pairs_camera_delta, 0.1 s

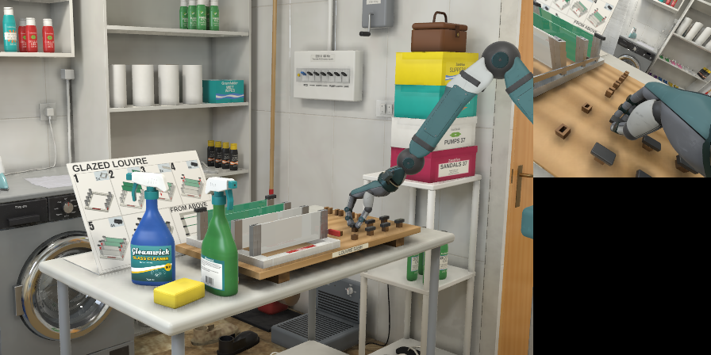R 255 131 1913, -27 96 -5, -72 -17 67, 9, tips 15 36 124, 21 60 125, 4 59 126. Base. Camera 520, 1 -99 -17

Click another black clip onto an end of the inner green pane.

position x=+0 y=+0 z=+0 rotation rx=+0.2 ry=+0.2 rz=+0.0 grip=-9 thumb thumb_x=+1 thumb_y=+17 thumb_z=-6 index index_x=+0 index_y=-10 index_z=-3 middle middle_x=+0 middle_y=-6 middle_z=-3 | base forward=+0 left=+0 turn_left=+0.0
